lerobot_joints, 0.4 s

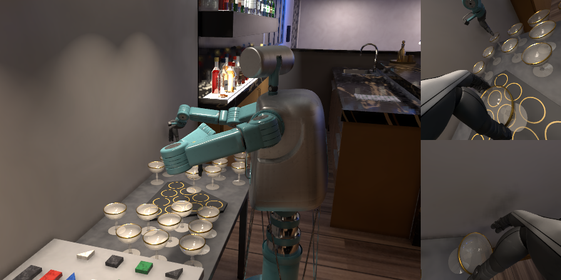R joints 66 34 -43 59 22 -76 59, 668 -424 140, 0 0 -100, 70 -71 0, 96, tips 15 -12 123, 21 106 124, 4 106 125. L joints 82 27 -90 125 40 -75 64, 408 -5 170, -1 0 -100, -79 61 1, 81, tips 15 1 125, 21 -95 126, 4 -95 125. Torso joints 268. Base. Camera -66 1378 783, 26 -91 -31, -96 -28 1
{"right_j1.pos": 65.9, "right_j2.pos": 34.0, "right_j3.pos": -43.1, "right_j4.pos": 59.0, "right_j5.pos": 21.7, "right_j6.pos": -76.4, "right_j7.pos": 58.9, "right_grip.pos": 100, "right_thumb_x.pos": 15.0, "right_thumb_y.pos": -12.0, "right_thumb_z.pos": 123.1, "right_index_x.pos": 21.2, "right_index_y.pos": 105.7, "right_index_z.pos": 124.2, "right_middle_x.pos": 4.0, "right_middle_y.pos": 106.3, "right_middle_z.pos": 125.3, "left_j1.pos": 81.5, "left_j2.pos": 26.5, "left_j3.pos": -89.8, "left_j4.pos": 124.7, "left_j5.pos": 40.3, "left_j6.pos": -74.9, "left_j7.pos": 64.0, "left_grip.pos": 84, "left_thumb_x.pos": 14.8, "left_thumb_y.pos": 0.5, "left_thumb_z.pos": 124.9, "left_index_x.pos": 21.0, "left_index_y.pos": -95.3, "left_index_z.pos": 125.6, "left_middle_x.pos": 3.9, "left_middle_y.pos": -95.0, "left_middle_z.pos": 125.2, "t1.pos": 268.5, "forward.pos": 0.0, "left.pos": 0.0, "turn_left.pos": 0.0}

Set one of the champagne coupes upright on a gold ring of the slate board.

{"right_j1.pos": 65.9, "right_j2.pos": 34.0, "right_j3.pos": -43.1, "right_j4.pos": 59.0, "right_j5.pos": 21.7, "right_j6.pos": -76.4, "right_j7.pos": 58.9, "right_grip.pos": 100, "right_thumb_x.pos": 15.0, "right_thumb_y.pos": -12.0, "right_thumb_z.pos": 123.1, "right_index_x.pos": 21.2, "right_index_y.pos": 105.6, "right_index_z.pos": 124.3, "right_middle_x.pos": 4.0, "right_middle_y.pos": 106.3, "right_middle_z.pos": 125.3, "left_j1.pos": 77.5, "left_j2.pos": 18.6, "left_j3.pos": -93.2, "left_j4.pos": 120.9, "left_j5.pos": 33.6, "left_j6.pos": -76.6, "left_j7.pos": 68.1, "left_grip.pos": 69, "left_thumb_x.pos": 15.4, "left_thumb_y.pos": -11.2, "left_thumb_z.pos": 126.0, "left_index_x.pos": 20.5, "left_index_y.pos": -86.3, "left_index_z.pos": 126.6, "left_middle_x.pos": 4.1, "left_middle_y.pos": -91.7, "left_middle_z.pos": 125.2, "t1.pos": 268.5, "forward.pos": 0.0, "left.pos": 0.0, "turn_left.pos": 0.0}
